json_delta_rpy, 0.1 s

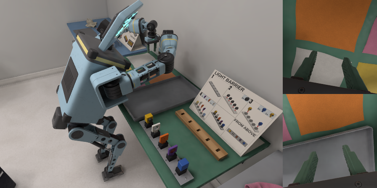R 577 12 180, 0 -2 -100, 100 -3 0, 50. L 577 231 186, 1 0 -100, -100 1 -1, 51. Base. Camera -131 -987 830, 35 70 -62, 89 -45 0

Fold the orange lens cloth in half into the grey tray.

{"right": {"position": {"x": 0.2, "y": 0.2, "z": -1.5}}, "left": {"position": {"x": 0.3, "y": 0.4, "z": -1.5}}}
